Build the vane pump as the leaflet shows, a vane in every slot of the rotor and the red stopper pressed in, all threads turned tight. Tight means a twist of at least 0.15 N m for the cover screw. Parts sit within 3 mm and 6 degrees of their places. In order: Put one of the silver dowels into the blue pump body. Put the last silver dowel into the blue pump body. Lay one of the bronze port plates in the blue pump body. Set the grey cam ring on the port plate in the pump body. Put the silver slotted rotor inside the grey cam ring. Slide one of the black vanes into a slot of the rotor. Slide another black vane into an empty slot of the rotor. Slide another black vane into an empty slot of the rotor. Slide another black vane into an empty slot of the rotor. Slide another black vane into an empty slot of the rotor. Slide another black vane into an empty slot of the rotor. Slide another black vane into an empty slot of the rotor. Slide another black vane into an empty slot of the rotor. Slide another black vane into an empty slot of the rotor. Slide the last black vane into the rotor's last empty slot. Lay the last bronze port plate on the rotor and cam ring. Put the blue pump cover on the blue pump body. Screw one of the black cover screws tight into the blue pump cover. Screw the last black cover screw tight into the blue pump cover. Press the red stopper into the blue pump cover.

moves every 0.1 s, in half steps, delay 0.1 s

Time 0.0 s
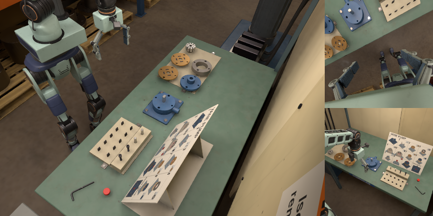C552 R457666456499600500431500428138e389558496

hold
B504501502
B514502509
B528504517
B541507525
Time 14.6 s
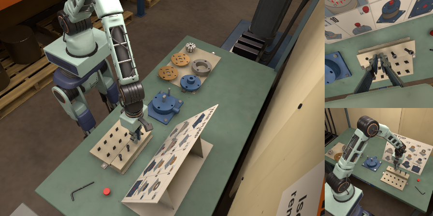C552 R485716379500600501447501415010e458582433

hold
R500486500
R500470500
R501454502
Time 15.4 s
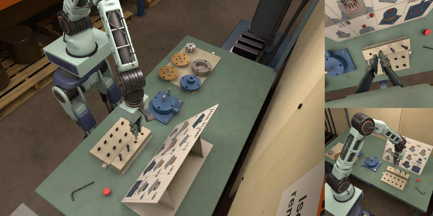C552 R487701383500600500447500415010e454574442

R543466582
R546474589e503476559
R548480593e504480556
R548484595
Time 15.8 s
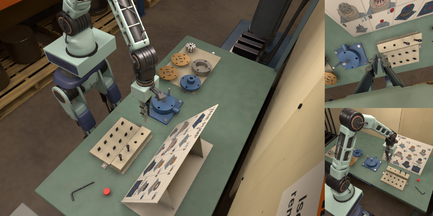C552 R496695399500600500447500415010e454570452

R547488591
R544496584
R538504573
R529516553
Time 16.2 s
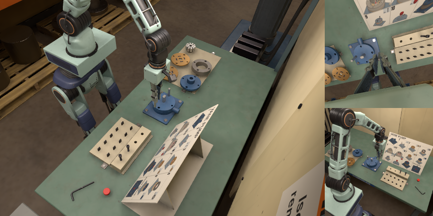C552 R506694418499600500447500415010e455567462

R519524533
R510526515
R501520504
R498510501
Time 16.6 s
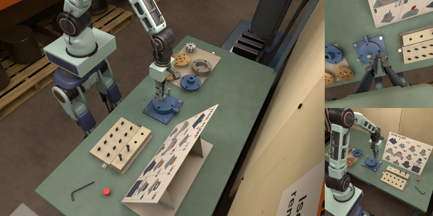C552 R509698425499600500447500415010e458568464

hold
R500500500
hold
hold
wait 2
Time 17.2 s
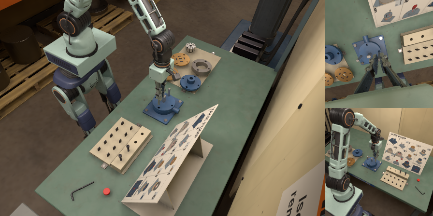C552 R509699425500600500447500415010e458569463

R500514500
R500526500
R502528499
R502524499
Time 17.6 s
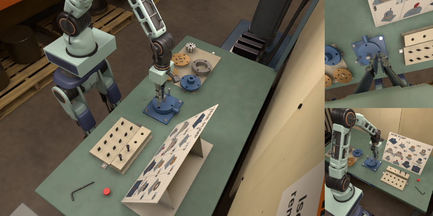C552 R509703425499600500447500415010e461570462

R500522500
R500522500
R500518500
R500514500
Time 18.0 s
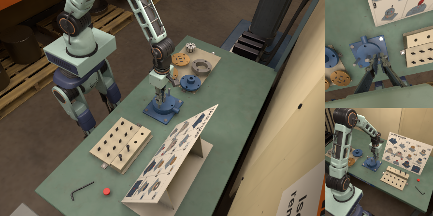C552 R509708425500600500447500415010e463572461

hold
hold
R500502500500500500515
hold
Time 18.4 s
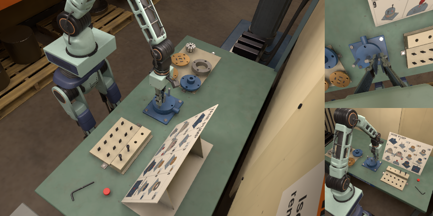C552 R509709425500600500447500415013e464573460

hold
hold
hold
hold
R500488500
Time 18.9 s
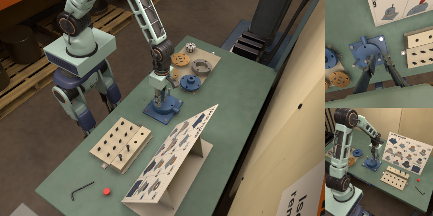C552 R509709425500600500447500415025e464573460

R500472500500500500540
R500460506500500500540
R503458518500500500540
R507470547500500500540
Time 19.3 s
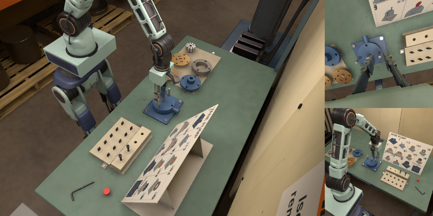C552 R510702426500600500447500415045e459569463

R514484576500500500540
R516500594500500500540
R516512601501500502540
R516518601501500502538
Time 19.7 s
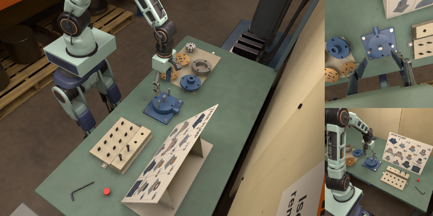C552 R513701445500600500447500415101e458567471

R517522603
R517524603
R517524603
R516526601
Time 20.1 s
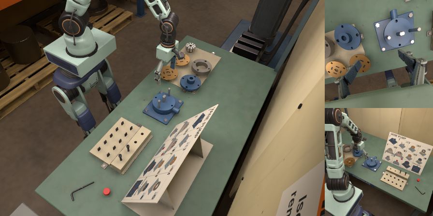C552 R516705465499600499447499415125e461568478

R516530599
R516534594
R514538584
R510544560
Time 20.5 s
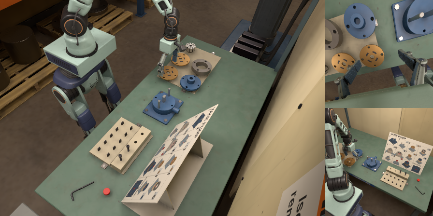C552 R520713487499600499447499415125e468573489

R506544538
R504534516
R501522504
R500512500
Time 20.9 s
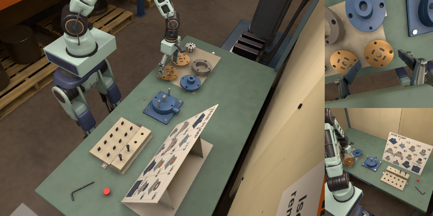C552 R521721492499600499447499415125e473577492

hold
hold
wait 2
R500508500
R499518498
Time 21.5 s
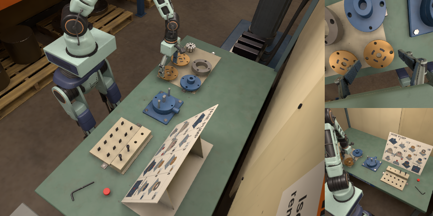C552 R521721492499600500447500415125e474577492

R499526498
R500528500
R500518500
hold
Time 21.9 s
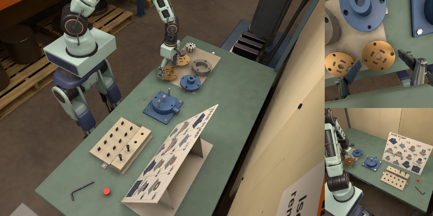C552 R521726492499600500447499415125e477580492

hold
R500500500500500500473
hold
hold
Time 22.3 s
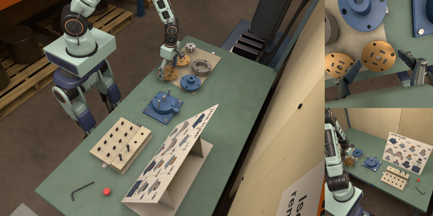C552 R521727492499600500447500415124e477580492

hold
hold
hold
hold
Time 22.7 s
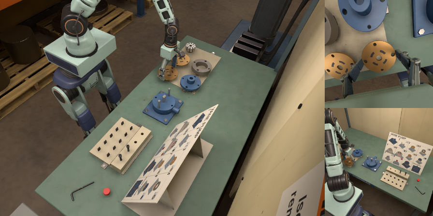C552 R521727492499600500447500415111e477581492

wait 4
R498500501
hold
hold
R497486499
R498470494
R499448475
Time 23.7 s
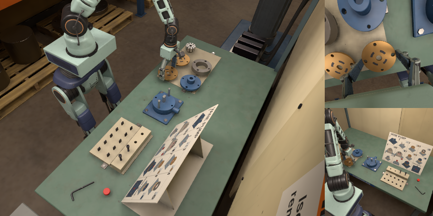C552 R520726492499600500447499415111e476580492

R497430452
R494428432
R491436418
R489446408500500500500e463474465
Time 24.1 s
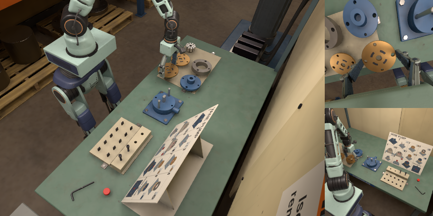C552 R519712481499600500447500415111e466571484

R492450405
R491454407
R491456403
R491460401
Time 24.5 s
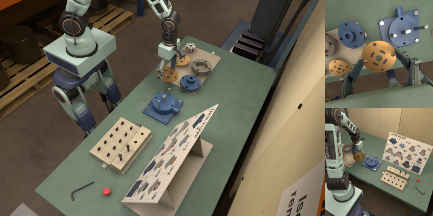C552 R517702460499600501447500415111e459567476

R490466404
R490478412
R492494426
R494514451
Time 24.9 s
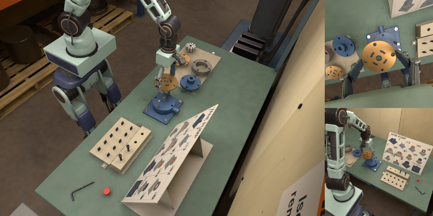C552 R515697441499600501447500415111e458567469

R498528471
R500528487
R499518498
R498506501
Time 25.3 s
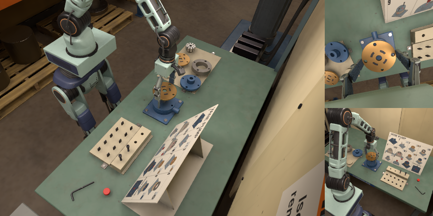C552 R514702435499600501447500415111e462570467

hold
R500496500
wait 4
R500498500
R499502503
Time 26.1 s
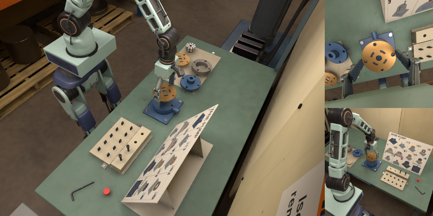C552 R514704435499600500447500415111e462570466

R499510503
R498514501
R500514500
R500510500
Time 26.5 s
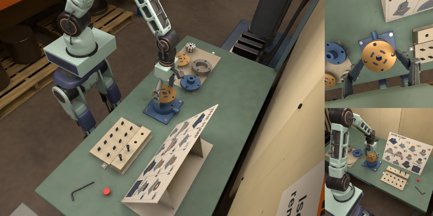C552 R514707435499600500447500415111e464571466

hold
hold
hold
hold
R498510501
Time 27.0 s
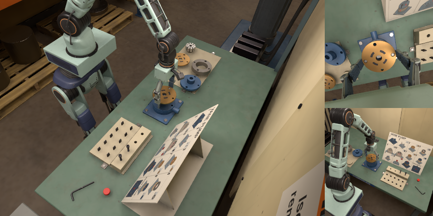C552 R514708435499600500447500415111e465572465

R498526501
R498538501
R500542500
R500536500
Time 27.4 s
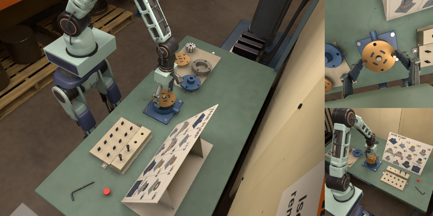C552 R514715435499600501447500415111e468574464

R500522500
R500506500
hold
hold
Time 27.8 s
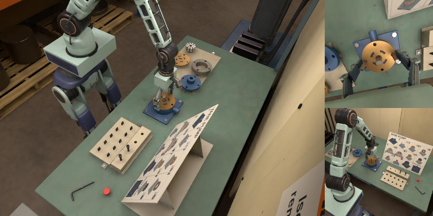C552 R514719435500600500447500415111e471577462

R498502501500502500514
hold
R498502501500500500500
hold
hold
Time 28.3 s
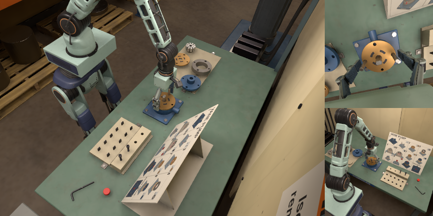C552 R514720435500600500447500415125e472577462

hold
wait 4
R500488500
R500470500
R503444503
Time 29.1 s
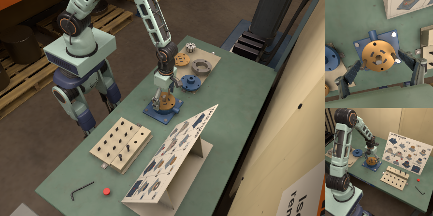C552 R514718435500600500447500415125e471577462

R508424510
R518418525
R533424543
R548446561
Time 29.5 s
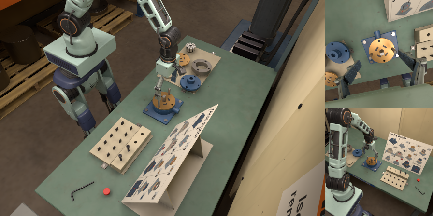C552 R517702439500600500447500415125e463570468

R557468573501502502500
R562492579
R563506583
R563514583
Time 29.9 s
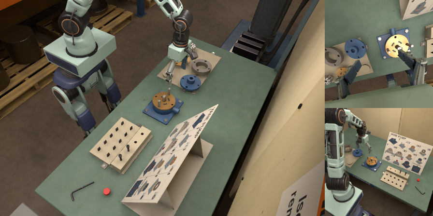C552 R531697457499600500446499416125e466571477

R562518581501502497500
R562520581
R563518583
R563518583500502500500
